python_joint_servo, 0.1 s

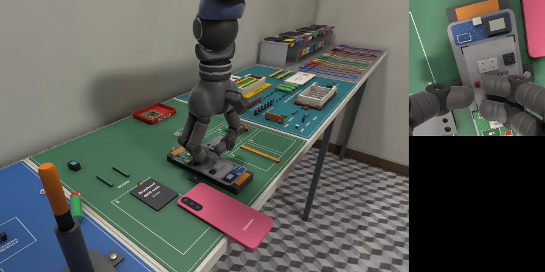R joints 128 18 -119 111 -63 28 81, 679 1 26, 0 -1 -100, -17 99 -1, 6, tips 0 -15 158, 15 14 160, -15 14 160. Torso joints 461. Base. Camera 246 230 349, 79 -38 -49, -43 -90 1
arm.servo_j([2.229, 0.309, -2.071, 1.938, -1.098, 0.484, 1.414])
arm.gripper.move(0.006)
arm.move_thumb(0.000, -0.015, 0.158)
arm.move_index(0.015, 0.014, 0.160)
arm.move_middle(-0.015, 0.014, 0.160)
torso.move(0.461)
base.move(0.000, 0.000, 0.000)

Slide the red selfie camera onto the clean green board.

arm.servo_j([2.223, 0.310, -2.071, 1.941, -1.097, 0.476, 1.417])
arm.move_thumb(0.000, -0.014, 0.158)
arm.move_index(0.015, 0.013, 0.159)
arm.move_middle(-0.015, 0.013, 0.159)
